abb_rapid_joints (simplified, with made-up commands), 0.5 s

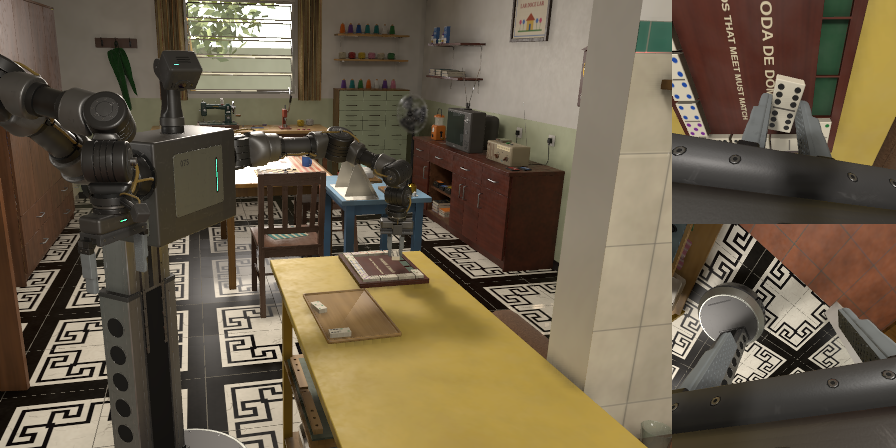R joints -2 128 -1 115 -69 33 121, 352 -540 345, 0 0 -100, 0 -100 0, 110. L joints 94 58 -117 69 -68 11 37, 517 576 74, 0 0 -100, 91 41 0, 26. Torso joints 802. Base. Camera 1114 -1291 734, -39 88 -28, 91 41 2
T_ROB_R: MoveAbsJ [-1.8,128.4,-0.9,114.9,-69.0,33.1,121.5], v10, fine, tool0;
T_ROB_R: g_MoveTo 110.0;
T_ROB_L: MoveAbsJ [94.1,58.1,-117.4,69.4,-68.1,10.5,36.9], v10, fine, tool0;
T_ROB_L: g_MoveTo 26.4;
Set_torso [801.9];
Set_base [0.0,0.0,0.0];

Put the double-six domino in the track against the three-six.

T_ROB_R: MoveAbsJ [-1.9,128.7,-1.0,114.6,-68.9,33.4,121.3], v10, fine, tool0;
T_ROB_L: MoveAbsJ [89.6,56.3,-124.6,43.1,-64.4,24.6,29.2], v300, fine, tool0;
T_ROB_L: g_MoveTo 0.4;
Set_torso [800.1];
